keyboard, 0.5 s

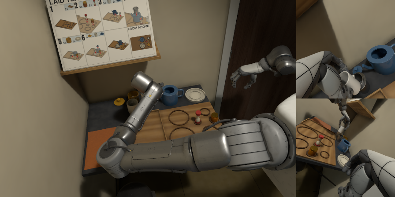R 415 736 854, -17 99 5, -95 -17 28, 40, tips 14 23 134, 25 79 135, 6 79 135, -11 79 131. L -90 720 832, -3 99 13, 14 13 -98, 37, tips 14 -24 134, 25 -76 135, 7 -78 135, -11 -47 60. Base. Camera 1744, -7 67 74, 99 11 0

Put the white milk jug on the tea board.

L> d117 f7 s15 x15 thumb -1 0 0
